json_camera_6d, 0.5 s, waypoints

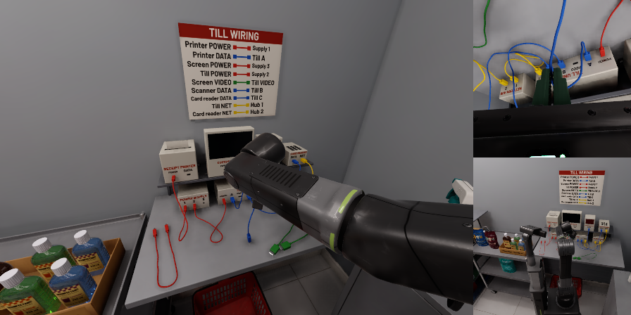R 69 123 535, 4 59 81, -100 -4 7, 3. Base. Head 60 24. Camera 1426, 0 -91 -41
{"arm": {"position": [0.069, 0.123, 0.535], "rotation": [-0.072, 0.807, -0.586, -0.997, -0.036, 0.072], "gripper": 0.003}, "base": [0.000, 0.000, 0.000], "head": [1.041, 0.419]}

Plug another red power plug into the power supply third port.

{"arm": {"position": [0.134, 0.219, 0.576], "rotation": [-0.299, 0.787, -0.540, -0.938, -0.138, 0.318], "gripper": 0.006}, "base": [0.000, 0.000, 0.000], "head": [1.038, 0.420]}
